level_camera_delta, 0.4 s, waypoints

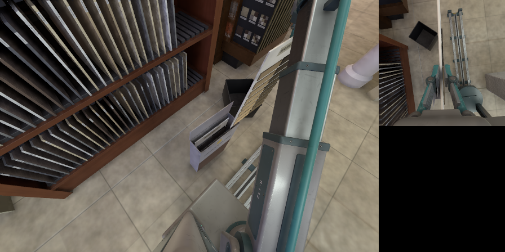R 379 302 532, 36 89 28, 61 0 -79, 10. Base. Camera 1421, 0 88 48, 100 0 0

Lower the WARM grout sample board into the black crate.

R500497499500500500490 B625500499
